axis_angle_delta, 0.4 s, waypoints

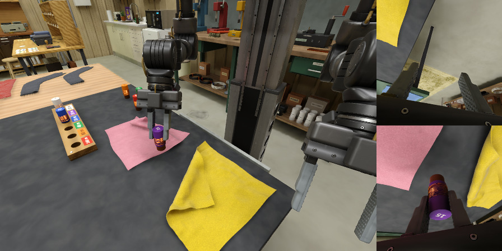R 415 -74 899, 37 21 -91, -48 88 0, 30. L 432 299 946, 49 5 -87, -11 99 0, 66. Base. Camera 650 229 1189, -63 -53 -57, -63 78 -2

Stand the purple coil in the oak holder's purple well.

right position: 1.5 -7.0 4.6; rotation: 0.01 0.00 -1.00 10.7; gripper: 2.6
left position: 0.0 0.0 0.0; rotation: 0.99 0.11 0.11 0.1
